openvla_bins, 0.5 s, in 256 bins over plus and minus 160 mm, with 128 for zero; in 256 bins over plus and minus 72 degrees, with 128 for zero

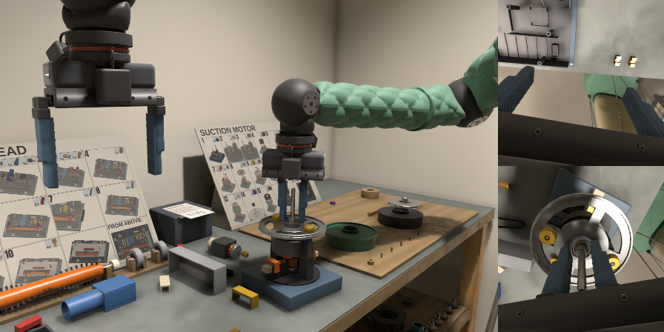R 81 92 809, -1 98 18, 97 5 -23, 24. L -165 5 498, -1 98 18, 79 -11 61, 110. Base. Camera 1204, 1 -98 -18

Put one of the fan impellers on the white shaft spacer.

129 92 128 128 128 128 55 128 128 128 128 128 128 255 128 128 128
